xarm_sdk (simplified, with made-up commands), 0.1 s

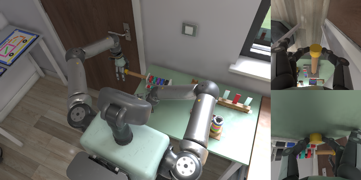R 517 168 20, 47 40 -78, -65 76 0, 32, tips 0 -27 145, 23 98 133, 0 24 146, -23 102 130. L 618 398 51, 3 -19 -98, 100 8 2, 28, tips 0 23 144, 23 -78 145, 0 -23 145, -23 -78 145. Base. Camera -163 -256 1250, 45 35 -82, 49 -87 -10
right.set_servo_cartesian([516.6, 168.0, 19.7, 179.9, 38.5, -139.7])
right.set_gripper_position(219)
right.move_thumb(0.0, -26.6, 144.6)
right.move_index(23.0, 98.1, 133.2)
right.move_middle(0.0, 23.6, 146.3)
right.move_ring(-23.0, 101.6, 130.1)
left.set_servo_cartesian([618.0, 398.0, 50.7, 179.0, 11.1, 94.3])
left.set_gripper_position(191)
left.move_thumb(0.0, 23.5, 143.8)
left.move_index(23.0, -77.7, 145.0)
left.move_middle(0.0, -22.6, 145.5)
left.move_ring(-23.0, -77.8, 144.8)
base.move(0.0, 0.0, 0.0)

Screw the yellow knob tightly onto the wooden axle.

right.set_servo_cartesian([516.5, 168.0, 19.9, 179.9, 38.5, -139.8])
right.set_gripper_position(94)
right.move_thumb(0.0, -9.6, 138.6)
right.move_index(23.0, 94.0, 136.2)
right.move_middle(0.0, -1.4, 136.3)
right.move_ring(-23.0, 95.6, 135.2)
left.set_servo_cartesian([619.9, 379.9, 51.4, 179.1, 11.2, 94.3])
left.set_gripper_position(93)
left.move_thumb(0.0, -8.8, 128.1)
left.move_index(23.0, -77.3, 145.2)
left.move_middle(0.0, 22.8, 118.3)
left.move_ring(-23.0, -77.5, 145.0)
